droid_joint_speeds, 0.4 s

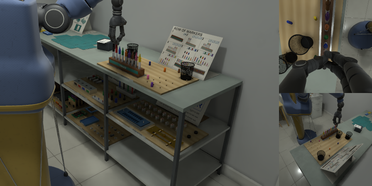R joints -12 127 1 126 -58 21 10, 536 -537 985, 0 0 -100, -59 81 0, 0, tips 0 -4 174, 15 4 177, -15 4 176. Torso joints 610. Base. Camera -1261 -479 1462, 90 -11 -43, -11 -99 4

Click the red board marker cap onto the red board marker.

[0.21, 0.02, -0.11, -0.10, -0.09, 0.15, -0.08, 0.86, 0.000, -0.096, 0.033, 0.000, 0.081, 0.023, 0.000, 0.082, 0.023, 0.002, 0.000, 0.000, 0.000]
